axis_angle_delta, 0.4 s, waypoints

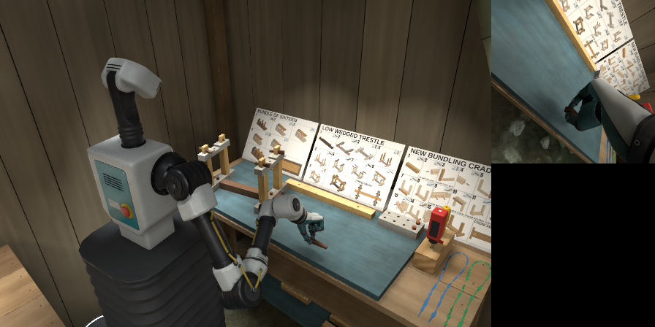R 379 -370 93, 0 -26 -97, 100 -2 0, 2, tips 15 33 124, 16 56 125, 7 44 66, -10 42 58, -22 41 53. Base. Camera -561 -827 960, 70 54 -47, 59 -81 -7

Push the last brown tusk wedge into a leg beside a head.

position: 5.3 -3.1 11.1; rotation: -0.01 -0.14 -0.99 7.6; gripper: 0.0; thumb: 0.1 0.6 -0.1; index: 0.1 -0.6 -0.2; middle: 0.0 0.0 0.0; ring: 0.1 -0.1 0.1; little: 0.0 0.0 0.0
base: 0.0 0.0 0.0
